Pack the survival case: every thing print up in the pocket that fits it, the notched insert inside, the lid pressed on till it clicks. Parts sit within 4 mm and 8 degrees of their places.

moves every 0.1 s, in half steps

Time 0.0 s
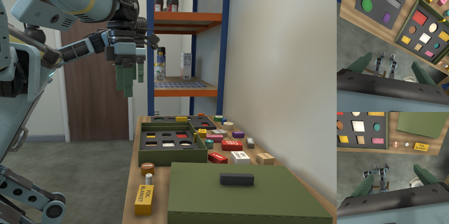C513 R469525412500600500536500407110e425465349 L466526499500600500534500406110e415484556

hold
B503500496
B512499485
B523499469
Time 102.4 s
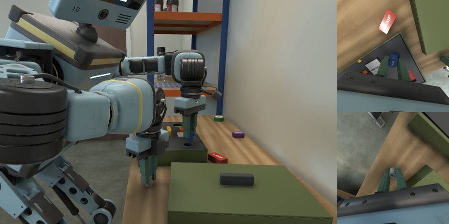C513 R487582394501600499563500578017e452520325 L515565436500600500435500424024e506509513

L498516494
hold
L500502500
hold
hold
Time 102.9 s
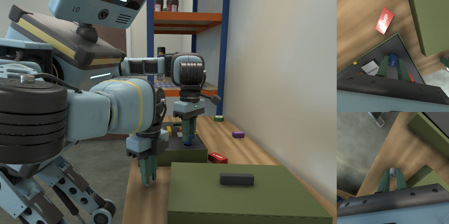C513 R487582394501600499563500578017e452520325 L515568435500600500435500424024e506510512

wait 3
L500502500
L498504501
L498508501
L500510500
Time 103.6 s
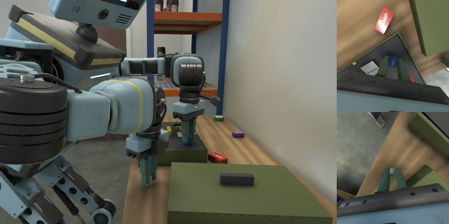C513 R487582394501600499563500578017e452520325 L515569435500600500435500424024e506511512

L500512500
L500514500e500500500
L500510500
L500506500
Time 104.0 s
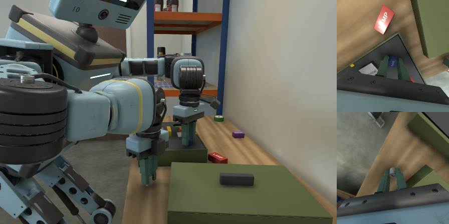C513 R487582394501600499563500578017e452520325 L515571435500600500435500424024e506511512

hold
hold
hold
R500492500 L500502500500500500504
R501482502 L500500500
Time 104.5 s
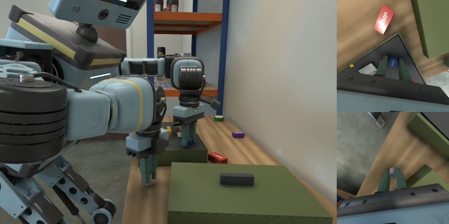C513 R487581394501600499563500578017e452520325 L515571435500600500435500424028e506512512

R500468513 L500492500
R500454527 L500480500
R502448552 L506468504500498500500
R502448573 L513462513500496500500
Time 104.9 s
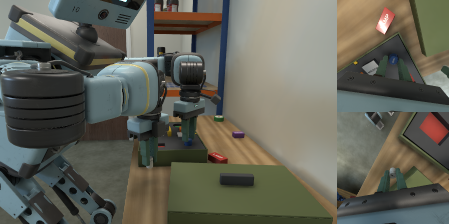C513 R487572400501600500563500578017e458516329 L515567436500600500435500424028e506510513

R503456587e575472562 L531472530500488500500
R504464597499502503500e581474577 L548488545500482500510
R503480600e578486586 L563498560500476500500
R503494600e568494587 L571500570500472500500
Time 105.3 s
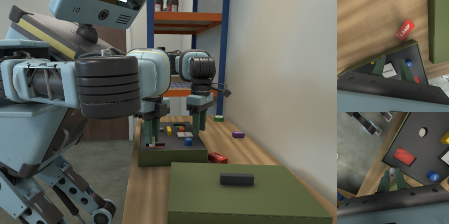C513 R487564424500600499564501577017e475512346 L527564447500600500448500414038e506508520

R503498600e559492592 L576498572500472500500
R502502598 L576500572500472500500
R502502590502502499500 L575502570500470500500
R502502579 L575500570502470499500
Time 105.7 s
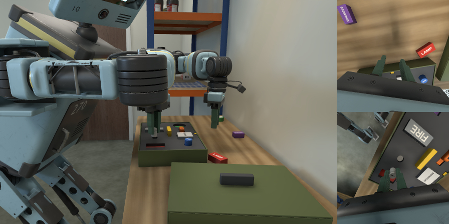C513 R488564445500600499564501576017e486511366 L544564463500600500469500405038e506509530

R504506558 L575500570502472499500
R501512535 L573500571499472498500e497496522
R501514516 L576504572499470498500
R500512506 L575510570499472498500
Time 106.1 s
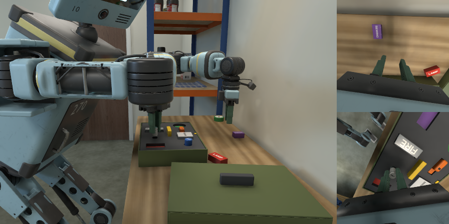C513 R488566452500600499564501576017e489512375 L558564477500600500488500401038e506509534

R500508500 L569526566500474500500
L563540560500476500500
L548546544501482497500
L532544528501488497500
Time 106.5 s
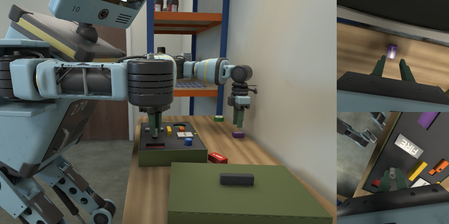C513 R488567452500600500564500576017e489513375 L573573491500600500507500400038e506514531

L516530512
L505516503
hold
hold
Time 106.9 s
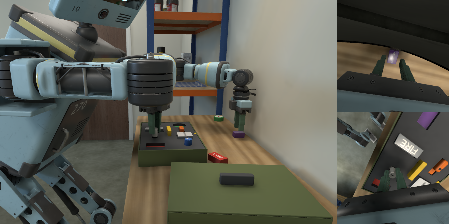C513 R488567452500600500564500576017e489513375 L574576492500600500508500400038e506516529

hold
L500500500
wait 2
R500502500 L500510500500498500500
R500504500 L500520500
R500508500 L500524500500498500500
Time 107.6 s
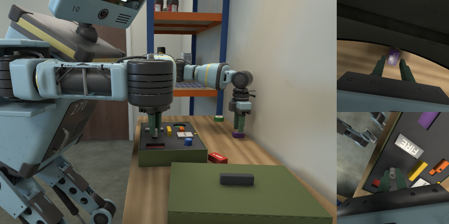C513 R488568452500600500564500576017e489513375 L574578492501600500509500400038e506518529

R500510500 L502522499
R500512500 L500516500
R500514500 L500508500498500501487
R500510500
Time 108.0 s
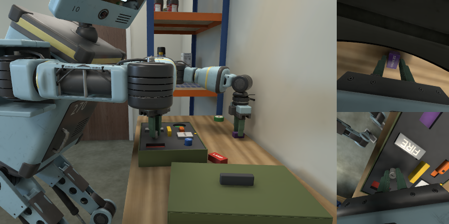C513 R488570452500600500564500576017e489515375 L574582492500600500509500400029e506519529

R500506500 L500500500500500500500
hold
hold
hold
R500500500500500500504 L500492500
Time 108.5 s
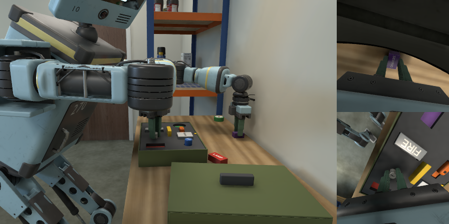C513 R488571452500600500564500576017e489515375 L574582492500600500509500400027e506519529

R500498500 L497482499500502500500
R500490500 L485466499500506500500e501474523
R502480499 L470454499500514500500
R507468496e499474496 L449448499500526500500
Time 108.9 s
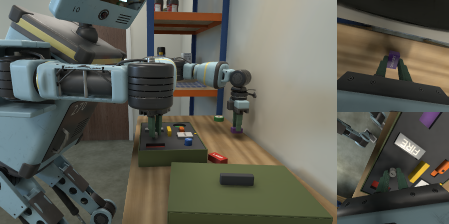C513 R488570452500600500564500576021e489514375 L572577492501600500506500400027e506515534

R517460493500502500500 L430450499501536502500
R539470483500508500500 L415456498501542502500
R563486474500512500519 L406464496500548500500
R583496465500514500500 L402478496501550502500e479484559
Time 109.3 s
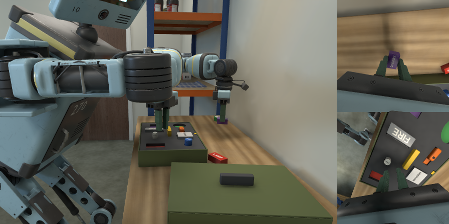C513 R496563448500600500568500573024e488510372 L553565491501600500473500404027e502510550

R597500461499516498500 L400492496501550502500e477488554
R600500459499518498500 L400500496501550502500e479498547
R600500459500518500500 L400500496501550502500e481500540
R598508458500516500500 L400502496501550502500e484502530
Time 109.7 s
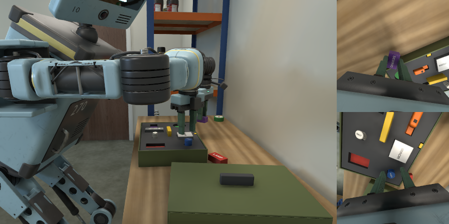C513 R518563439499600499577501564040e487511369 L531564490501600500439501421027e497509560

R600510457499516498500 L402498496499552503500e485498526
R587528464499516498500 L402502496501552502500e488500521
R571544471499514498500 L402502496501550502500e490498516
R546550481499508498500 L402500496501550502500
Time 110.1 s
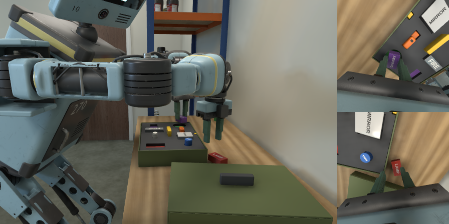C513 R535567432500600499584501555040e488513372 L512564490501600500416501446027e494508565

R523550493 L402500496501550502500
R508536498 L408500496501546502500
R502520499 L417502497501542502500
R500508500 L436506497501532502500
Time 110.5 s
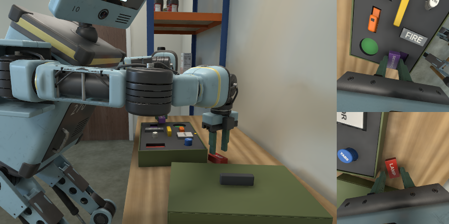C513 R540576430500600499585500553040e488518373 L489564489501600500401501483027e494508566

L461512498499520503500e503500495
L480516498499510503500
L494514500
L500508500500500500500
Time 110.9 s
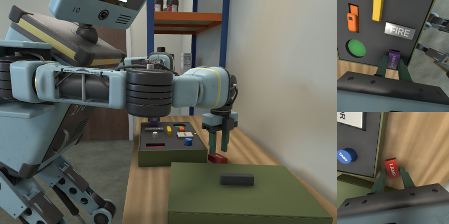C513 R540576430500600499585500553040e488518373 L483567488500600500400500493027e494509565

hold
L500500500
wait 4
R500508500500502500500 L500502500
R500518500 L500504500
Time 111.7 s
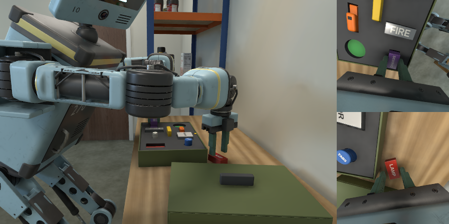C513 R540578430500600499585500553040e488518373 L483568488500600500400500492027e494509565

R500524500 L500508500
R500522500 L500510500
R500516500 L500512500
R500508500500500500489 L500514500
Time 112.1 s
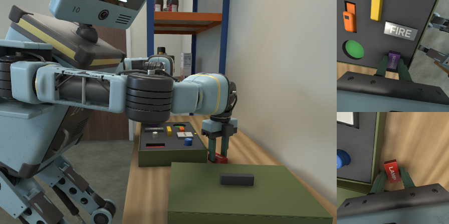C513 R540582430500600499585500552040e488521373 L483570488500600500400500492027e494511565

L500512500
L500506500
hold
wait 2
R500490500 L500502500500500500504
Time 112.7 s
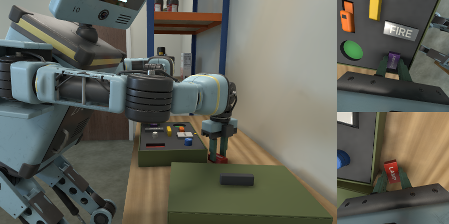C513 R540582430500600499585500552032e488521373 L483571488500600500400500492027e494512565

R500478500e503482501 L500500500
R501462502e503474501 L502490499
R500450500e502472499 L504480499
R496444499500506500500 L517474501
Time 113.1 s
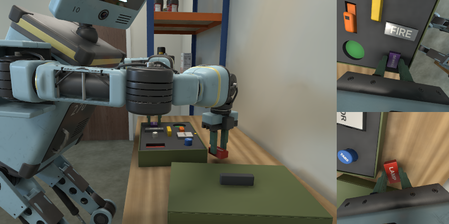C513 R540574430500600499585500552032e488516373 L484569488500600500400500492031e494511565

R487442500500514500500 L534474502
R473444502500530500500 L562484503
R459454503501546502500 L588496507500500500531
R447470504501560502500e489482472 L601500514e494498508
